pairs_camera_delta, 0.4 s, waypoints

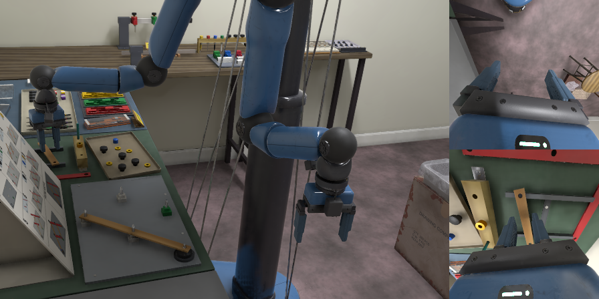R -547 -12 1593, -7 89 45, -84 19 -51, 33. L 215 190 1138, -7 89 45, 99 0 16, 94. Base. Camera 1604, 7 -89 -45

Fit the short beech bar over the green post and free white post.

R: position x=-2 y=+27 z=+14 rotation rx=+0.1 ry=-0.1 rz=+0.1 | L: position x=+0 y=+0 z=+0 | base forward=+0 left=+0 turn_left=+0.0
